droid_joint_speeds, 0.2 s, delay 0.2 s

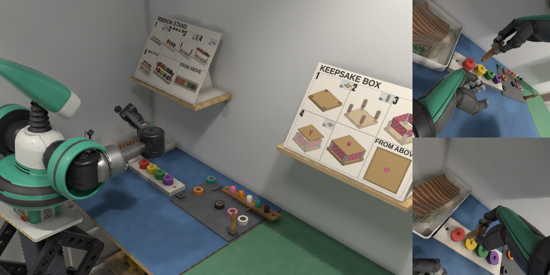R joints 94 6 -93 74 52 -76 79, 590 83 163, -1 2 -100, 100 -7 -1, 13, tips 16 32 124, 22 61 126, 6 59 125, -10 43 56, -22 42 51. L joints 0 13 5 108 73 -63 29, 460 106 90, -6 -97 -24, -96 -1 26, 22, tips 15 -28 124, 21 -66 126, 4 -66 125, -13 -66 122, -27 -68 109. Torso joints 243. Base. Camera -641 -1279 1165, 68 56 -47, 64 -77 1

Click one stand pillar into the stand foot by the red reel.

[-0.18, -0.51, -0.03, -0.73, -0.07, 0.19, -0.13, 1.00, 0.000, 0.000, 0.000, 0.000, 0.000, 0.000, 0.000, 0.000, 0.000, 0.000, 0.000, 0.000, 0.000, 0.000, 0.000, 0.00, 0.00, 0.00, 0.00, -0.01, 0.00, 0.00, 0.77, 0.000, 0.000, 0.000, 0.000, 0.000, 0.000, 0.000, 0.000, 0.000, 0.000, 0.000, 0.000, 0.000, 0.000, 0.000, 0.000, 0.000, 0.000, 0.00]
